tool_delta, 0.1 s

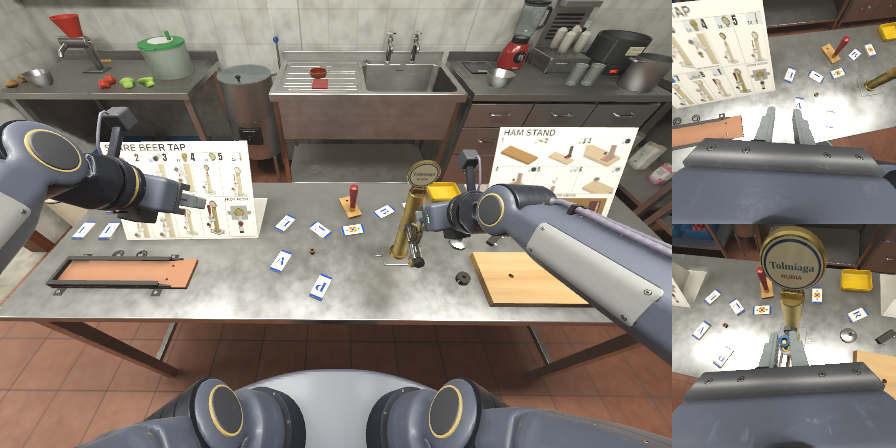R 195 402 379, -18 73 66, 97 1 25, 15. L -266 325 339, 16 78 60, 97 0 -26, 24. Base. Head 0 49. Camera 658, 0 75 66, 100 0 0

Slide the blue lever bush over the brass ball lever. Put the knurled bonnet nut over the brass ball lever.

R485500516505499505495 L500500500 B500500500 E499500
